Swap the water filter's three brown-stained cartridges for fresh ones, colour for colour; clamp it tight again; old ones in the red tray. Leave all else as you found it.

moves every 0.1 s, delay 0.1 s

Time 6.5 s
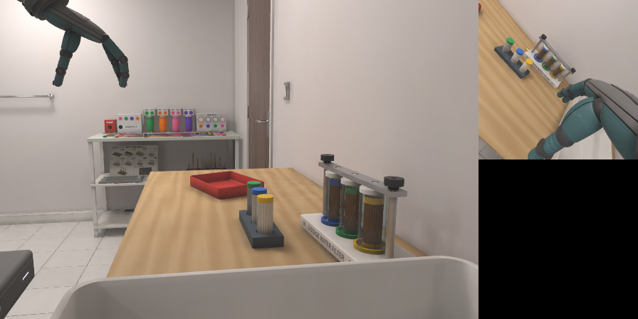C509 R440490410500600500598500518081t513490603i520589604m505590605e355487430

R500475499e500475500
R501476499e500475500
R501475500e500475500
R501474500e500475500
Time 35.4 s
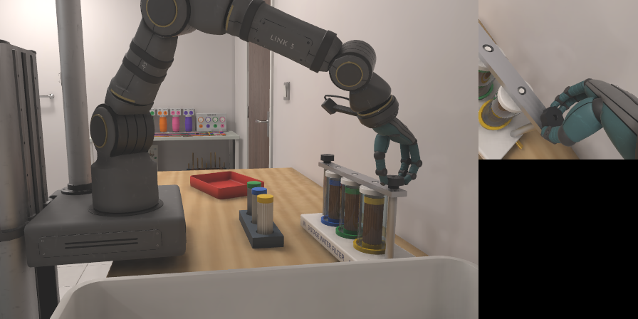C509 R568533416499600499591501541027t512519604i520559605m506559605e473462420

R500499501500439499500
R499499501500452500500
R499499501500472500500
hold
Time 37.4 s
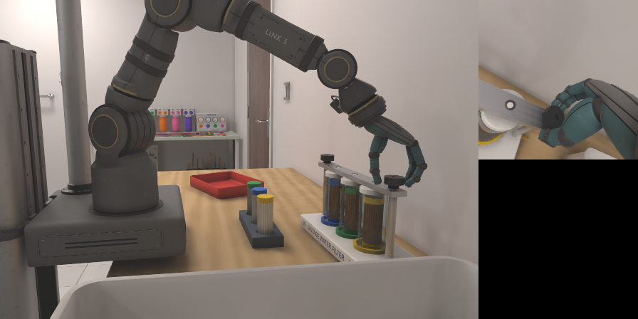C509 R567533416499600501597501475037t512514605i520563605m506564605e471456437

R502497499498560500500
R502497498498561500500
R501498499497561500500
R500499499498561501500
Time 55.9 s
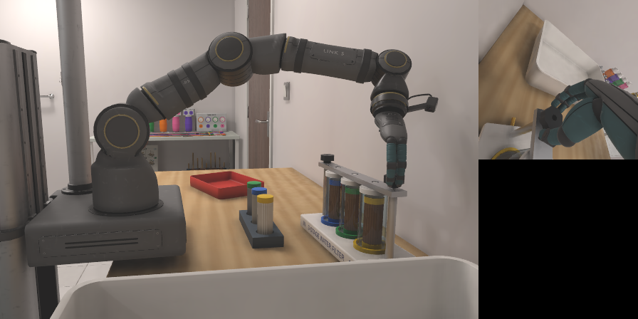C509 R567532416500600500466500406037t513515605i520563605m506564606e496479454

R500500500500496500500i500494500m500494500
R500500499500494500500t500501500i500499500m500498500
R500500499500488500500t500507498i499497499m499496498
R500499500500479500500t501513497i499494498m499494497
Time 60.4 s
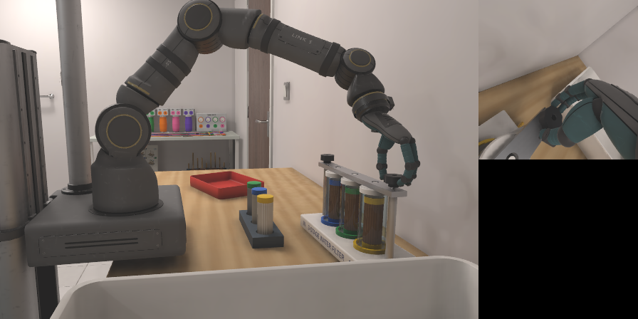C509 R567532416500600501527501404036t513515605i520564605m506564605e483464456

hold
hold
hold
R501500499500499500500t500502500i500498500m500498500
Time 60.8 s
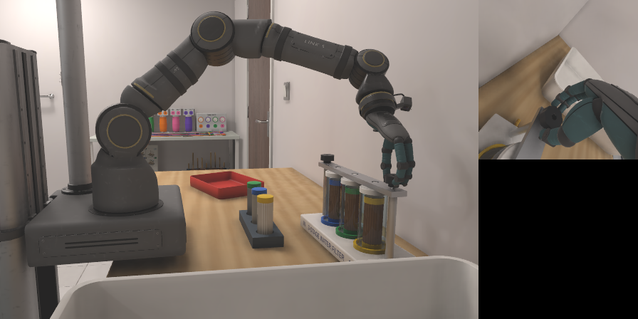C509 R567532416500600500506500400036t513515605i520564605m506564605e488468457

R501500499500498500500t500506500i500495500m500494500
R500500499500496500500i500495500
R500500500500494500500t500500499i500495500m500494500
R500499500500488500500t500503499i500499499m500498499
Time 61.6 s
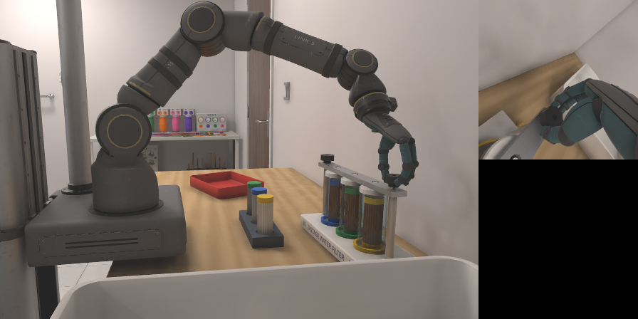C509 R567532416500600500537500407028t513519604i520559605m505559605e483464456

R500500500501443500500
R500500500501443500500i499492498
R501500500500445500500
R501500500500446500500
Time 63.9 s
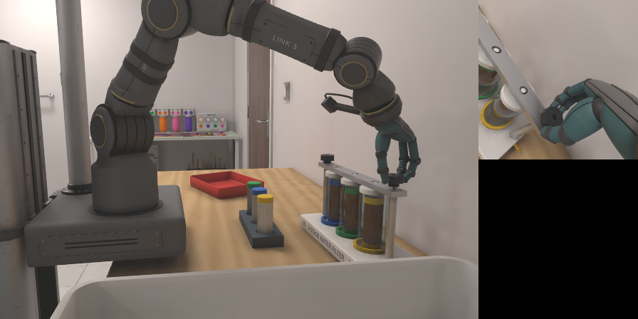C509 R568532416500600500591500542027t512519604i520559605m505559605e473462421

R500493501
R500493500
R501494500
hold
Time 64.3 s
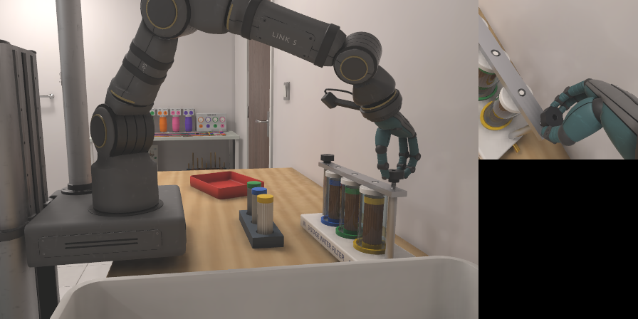C509 R568530416500600500591500542027t512519604i520559605m505559605e472461421

hold
hold
R500494500
R502488498
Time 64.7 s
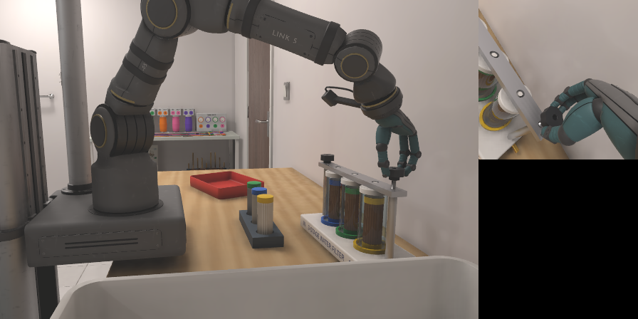C509 R568529416500600500591500542027t512519604i520559605m505559605e472461421

R508487493500501500500t501516496m500492497
R515493487500502500500
R525507479500504500500
R532522473500505500500
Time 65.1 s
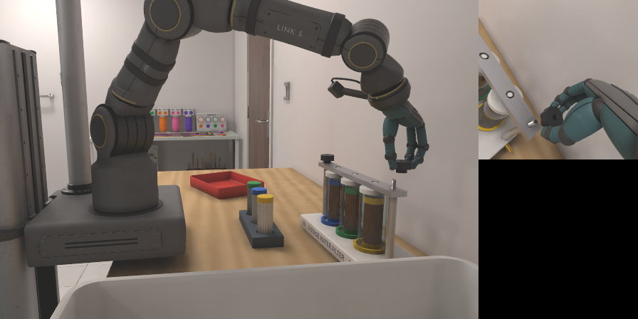C509 R571526413500600500591500541027t512519604i520559605m505559605e474462421

R533538472500506500500
R529550476500505500500
R520559484
R511564492
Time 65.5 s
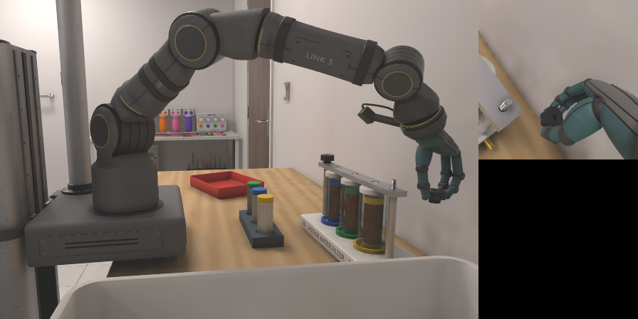C509 R581539404499600501594501535027t512519604i520559605m505559605e484474416

R504567496499501499500
R501566499
R500559500
R499550500
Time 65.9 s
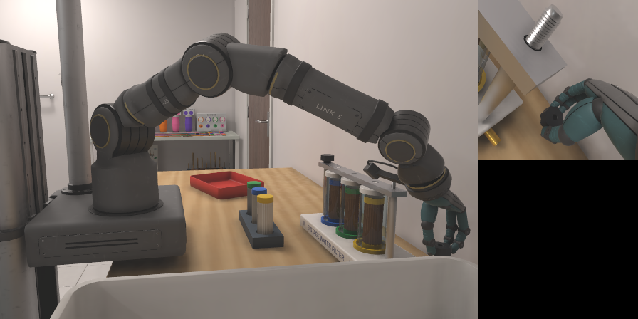C509 R583562403500600500594500534027t512519604i520559605m505559605e490485412

R499536500
R500523500
R500511501
hold
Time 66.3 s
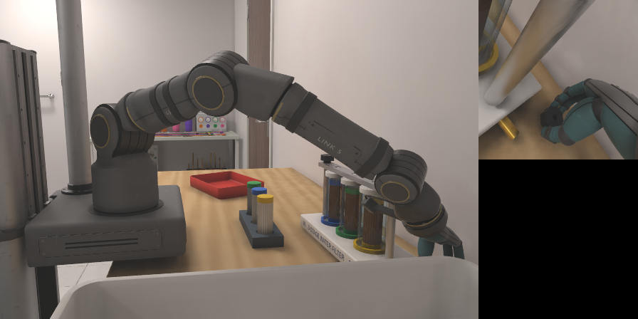C509 R583575403500600500594500534027t512519604i520559605m505559605e492492410

hold
R500500500500499500500t502512497i499494499m500494498
Rt501504500i500498500m500498500
Rt500499500i500501500m500501500
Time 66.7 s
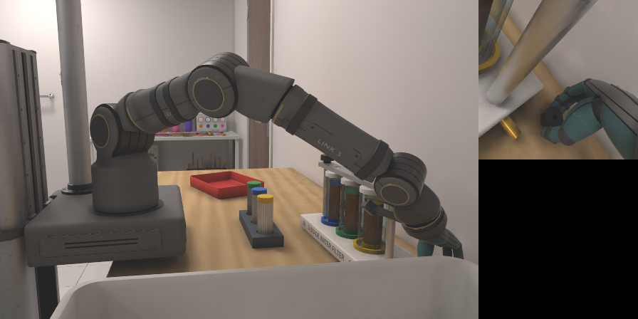C509 R583575403500600500594500535028t512519604i520559605m505559605e492493410

R500499500t500499500i500501500m500501500
R500493500t500498500i500502500m500502500
R500484500t500498500i500502500m500502500
R500468500t500495500i500506500m500506500
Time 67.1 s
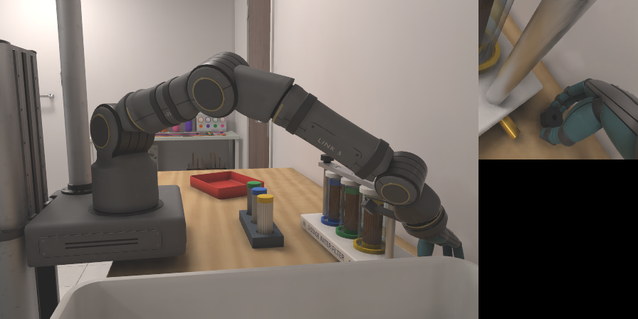C509 R583574403500600500594500535032t512516605i520561605m505561605e492493410

R500454501t500490500i500511500m500511500
R500441500t500489500i500511500m500511500
R500434501
R500431501
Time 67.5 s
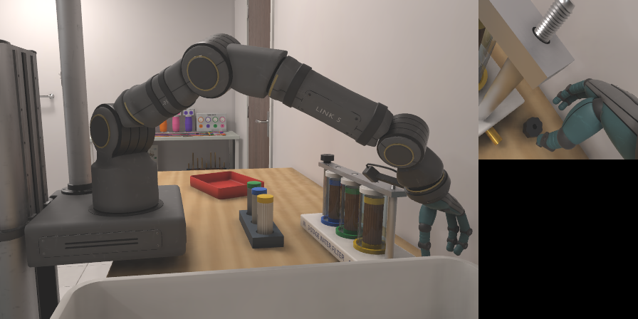C509 R583558403500600500594500535053t512507605i520572606m506572605e490485412

R499431504500501500500t501499500
R495435512500506500500
R491440523500512500500
R487454535500517500500
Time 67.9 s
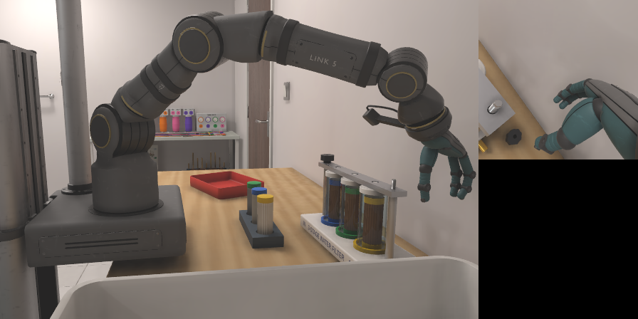C509 R582534405500600500595500531057t513505605i520574605m506574605e486475416

R484468542500520501500
R483483546500522501500
R483491547500523501500
R483496547500524500500
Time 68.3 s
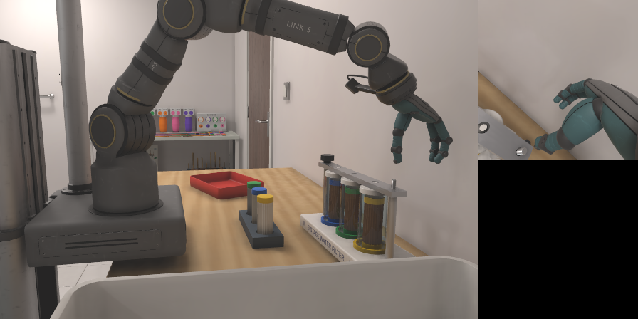C509 R577523420500600499600500508057t513505605i520574605m506574605e477461429

R483498547501524500500
R482499547501524500500
R482499547501523500500
R483498547500523500500
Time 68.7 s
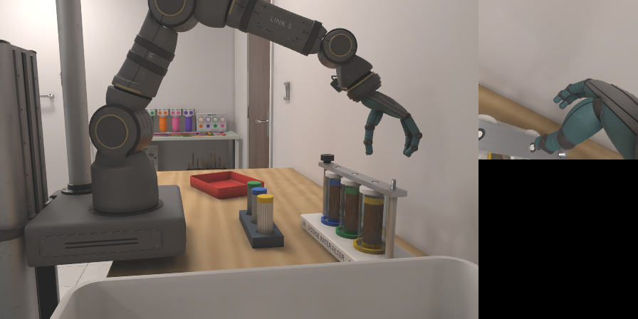C509 R571523436500600500598500479057t513505605i520574605m506574605e470455442

R483498547500524500500
R483498547500524500500
R483499547500524500500
R483499546500524500500
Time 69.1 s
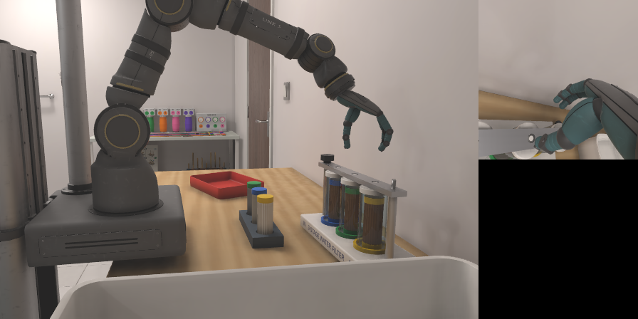C509 R565522453500600500588500453057t513505605i520574605m506574605e466453451

R483499546500524500500
R483498546500524500500
R483499546500523500500
R484499544500522500500
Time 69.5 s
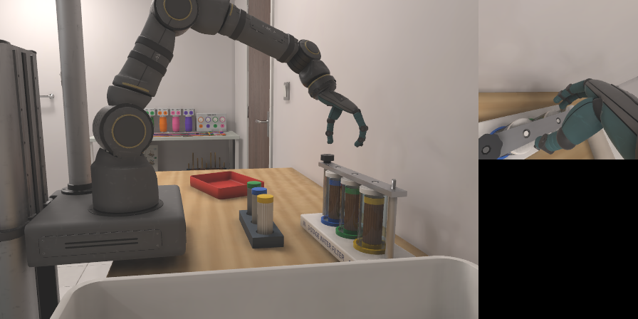C509 R559522469500600500571500429057t513505605i520574605m506574605e467454458

R485499540500520500500
R489499531500516500500
R492500521500511500500
R496500511
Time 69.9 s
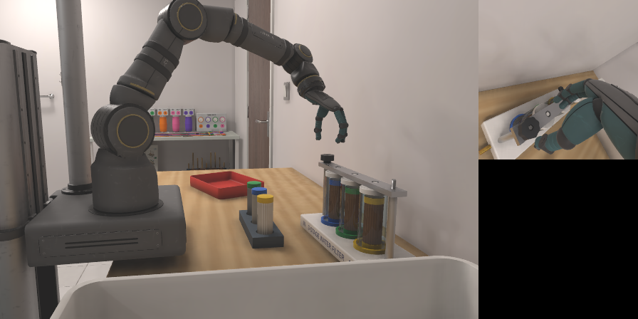C509 R554521483500600500553500415057t513505605i520574605m506574605e470458466

hold
hold
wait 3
R501500498
R501499497
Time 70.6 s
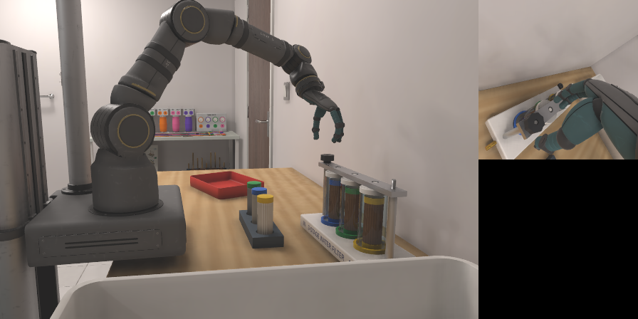C509 R553521485500600500550500414057t513505605i520574605m506574605e471459467

hold
hold
hold
hold
R501505500t500504500i500495500m500495500
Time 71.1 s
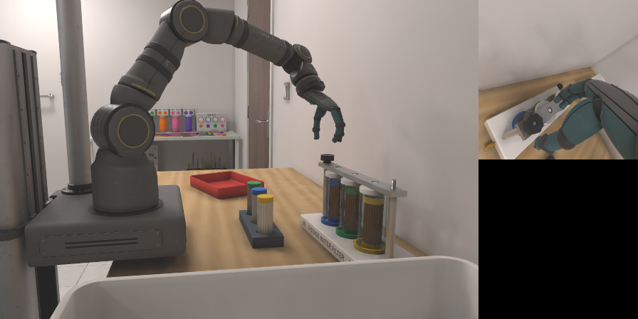C509 R553521484500600500550500414057t513505605i520574605m506574605e471459467

R502512500
R504522499t500504500i500495500m500495500
R504529499t500504500i500496500m500496500
R503528499t500504500m500498500
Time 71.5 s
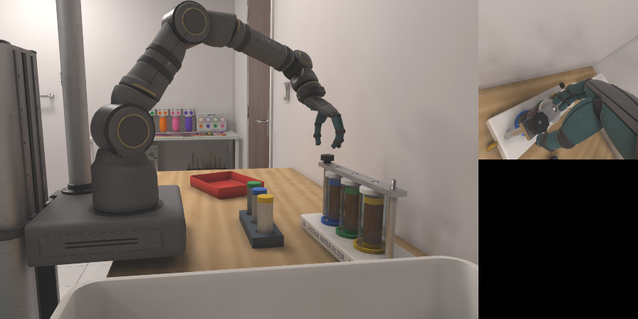C509 R554526484500600500550500414048t513508605i520569605m505568605e472460468

R502522499t500502500m500498500
R501512499t500507499i499496499m500496499
Rt500501500i499500500m500500499
Ri500501500m500501500
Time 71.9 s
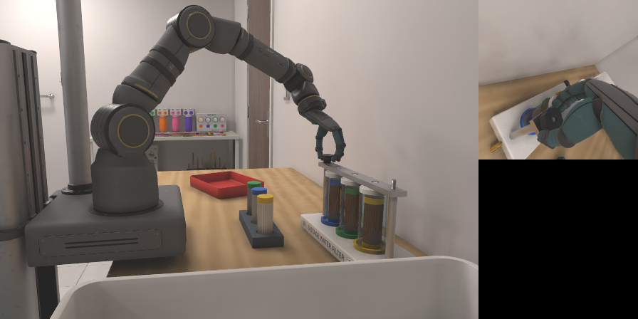C509 R555534484500600500550500414038t513514604i520565605m505565605e474462469

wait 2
Rt500503500i500497500m500497500
Rt500509500i500491500m500492500
Rt500503500i500496500m500496500
Rt500507499i500498500m500498500
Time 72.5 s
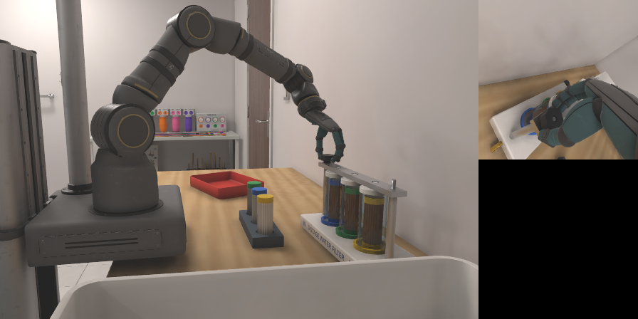C509 R555534484500600500550500414035t513515605i520563605m505563605e474462469

Rt501515496i499496499m500496498
Rt502524493i499491498m499491497
Rt502523493m499492497
Rt502525492i499489497m500489497
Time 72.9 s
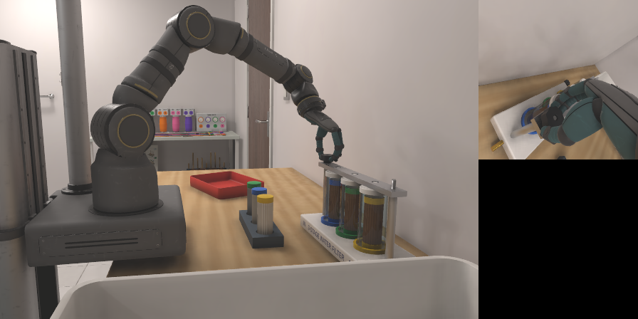C509 R554534485500600500551500414028t513519604i519559605m505560604e474462470

hold
Ri499489497
R501499498500498500500
R500499498500495500500
R500499498500492500500
R501499498500487500500
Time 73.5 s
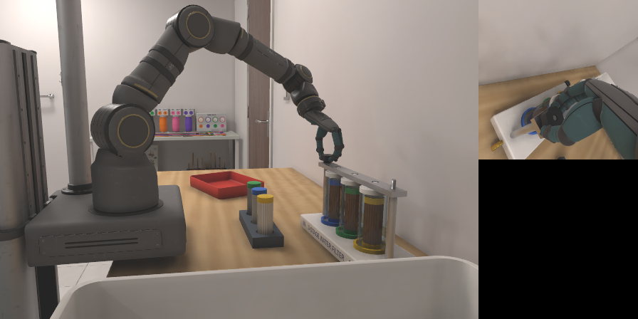C509 R554534485500600500552500415027t514519604i520558605m506559605e473461469

R501499498500481500500
R501499498500473500500
R501499498500465500500
R501499498500453500500
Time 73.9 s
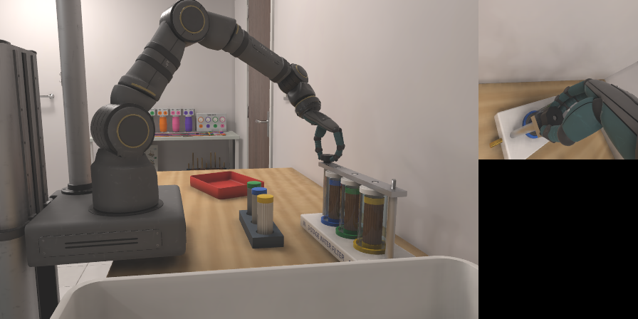C509 R554534485500600500569500427027t514519604i520558605m506559605e470458466

R501499498501444501500
R501499498501442500500
R501499499501445500500
R501499499500449499500t500525492
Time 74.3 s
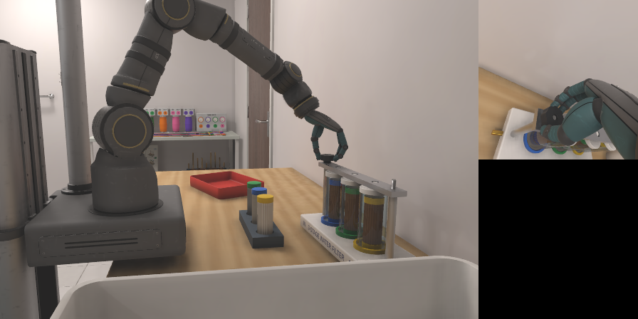C509 R554534485499600500598501479027t514519604i520558605m506559605e464453457

R501499499500452499500
R502499499500454499500
R502500499500452500500e522509462
R502499499501445500500
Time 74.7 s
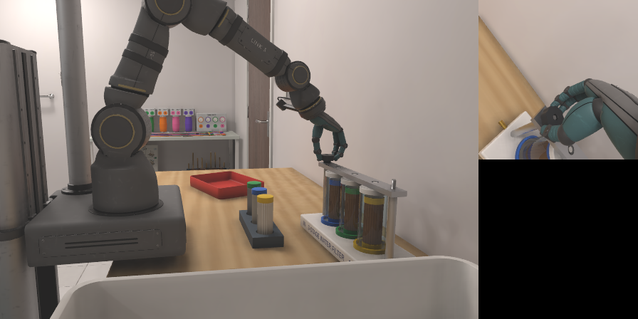C509 R554534485499600499593501537027t514520604i520559605m506559605e465452448

R502499499502438500500
R502498500502435500500
R502498500502434500500
R501498500501434500500
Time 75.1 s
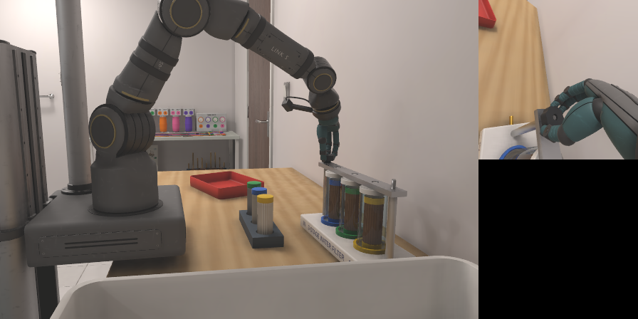C509 R554534485500600499547501588027t514519604i520559605m506559605e477460433

R501498500501433500500
R501499500501434500500
R501499500501444500500
R500499500500465500500
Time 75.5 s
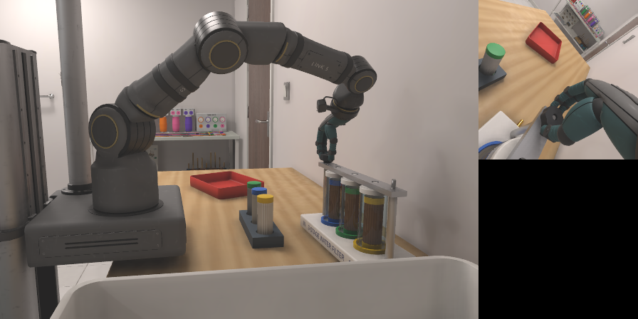C509 R554533485500600500470500595027t514520604i520559605m506559605e493476432

R500499500
hold
hold
R501499500500501500500t499520494i499491498m499491497
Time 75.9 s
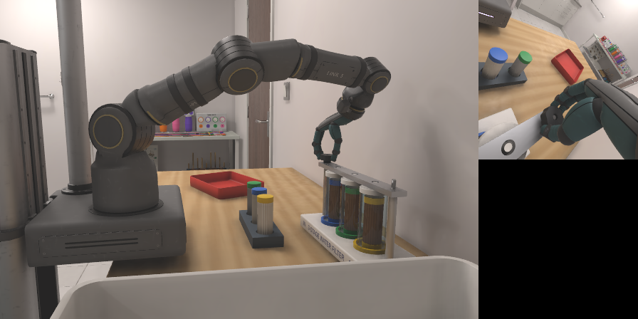C509 R554533485500600500443500582027t514520604i520559605m506559605e499483437

R501499500500505500500t499508498i499497499m500496499
R501499500500513500500t500499500i500501500m500501500
R501499500500523500500t500499500i500501500
R501499500500540500500t500499500i500501500m500502500
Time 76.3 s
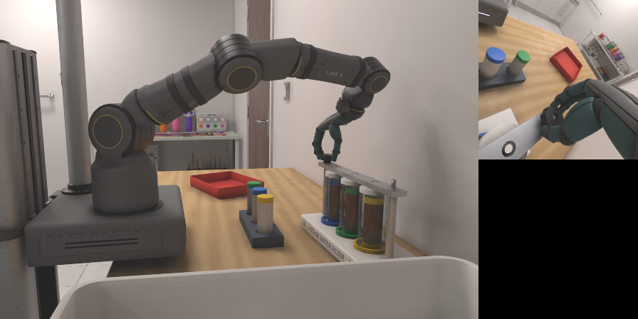C509 R555533485500600500448500585029t514519604i520560605m506560605e498482436

R500499500500554500500t500498500i500502500m500502500
R500499499500564500500t501497500i500504500m500504500
R499500499501568500500t501497500i500502500m500502500
R500500498501569500500i499500500
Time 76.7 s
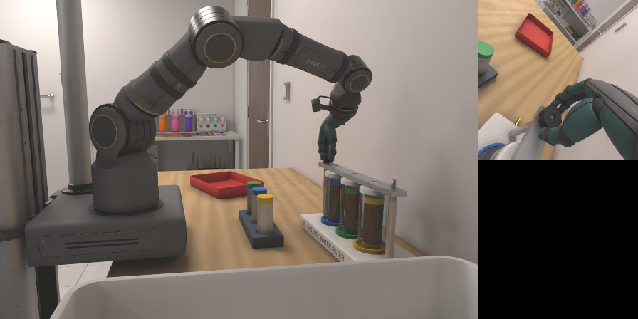C509 R555533485500600499502501600035t514515605i521563605m505563605e487469430

R500501498500567500500i500499500
R501500498500561500500t499499500
R501499499500554499500t499500500
R501498499500549499500i500501500
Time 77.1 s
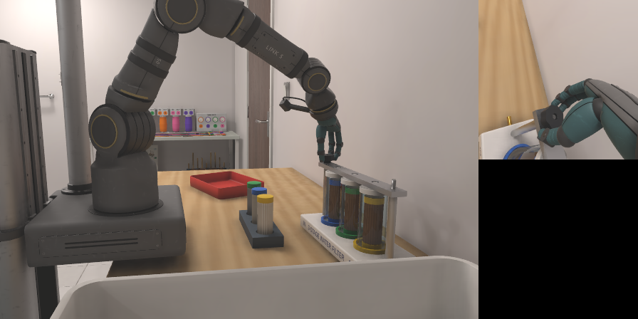C509 R555534484499600499574502568037t514514605i520563605m505564605e471455439

R500498500500546499500t499501500
R501498500500545499500
R501499500499547499500
R502499500499554499500
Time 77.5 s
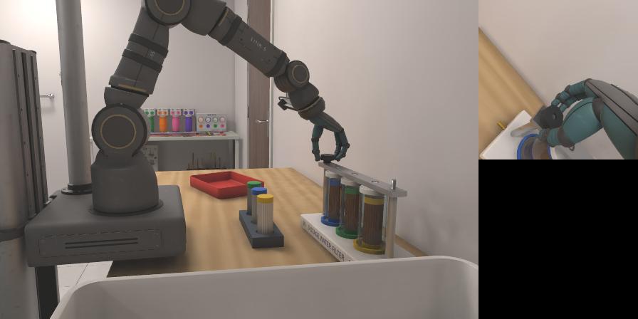C509 R554534484499600501599501517037t513514605i520564605m505564605e464452451

R502499499499562499500
R502498499498567499500
R501499499498569500500
R500500500498569500500
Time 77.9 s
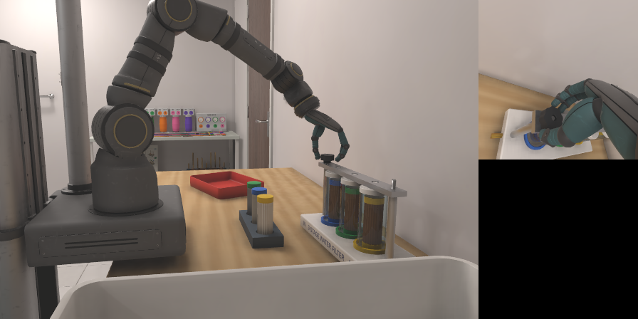C509 R555533484500600502586501449037t513514605i520564605m505564605e467455461

R500500500498569500500
R500500500499568500500
R499501500499563501500
R499501500499542501500
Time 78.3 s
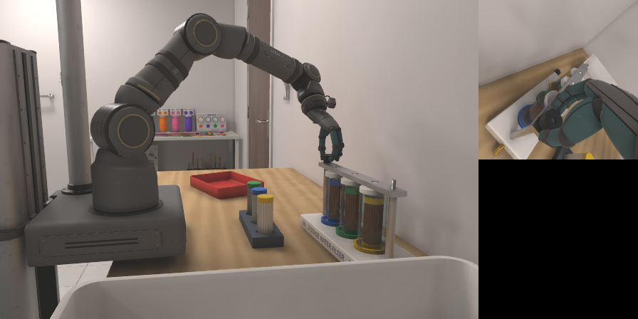C509 R555533484501600501520500402037t512514605i520564605m505564605e479467473

R499501500499521501500
hold
hold
hold
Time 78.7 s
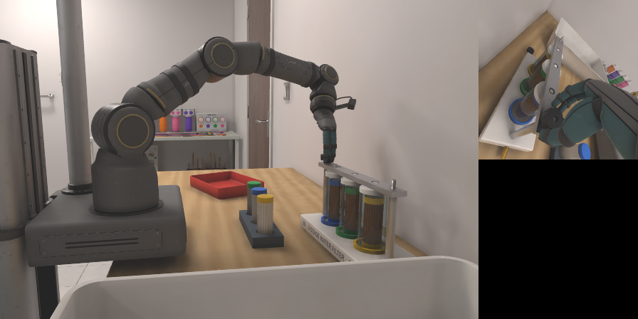C509 R555533484500600499482499402037t512514605i520564605m506564605e487477476

R500500499501498500500t500504500i500497500m500497500
R500500499501497500500t500505500i500496500m500495500
R500499499500496500500t500505500i500496500
R500499499500494500500t500499500i500496500m500495500
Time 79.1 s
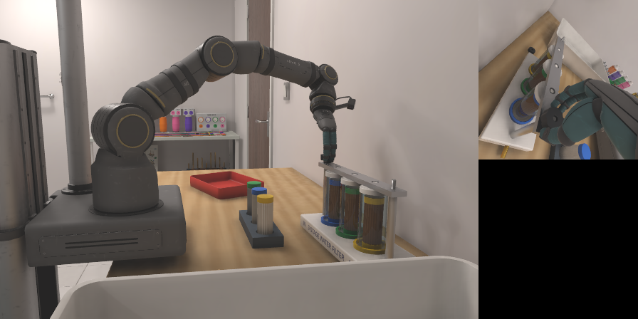C509 R554533484500600500484500401032t513517605i520561605m505560605e486477476

R500499499500488500500t500499500i500496500m499500500
R500499499500479500500i500496501
R501499500500462500500t500504499i499500500m500498499
R501499500500447500500t500510498i499498499m500495499
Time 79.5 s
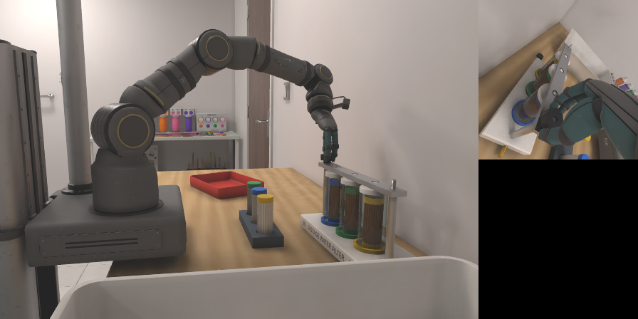C509 R555533484500600500502500400031t513515605i521558606m505560605e483473476

R500499500500436500500t500510498i499497499
R499499500500432500500t499510498i500496499m500495499
R499499499500432500500t499511498m500494498
R499499499500433500500t498513498i499495499
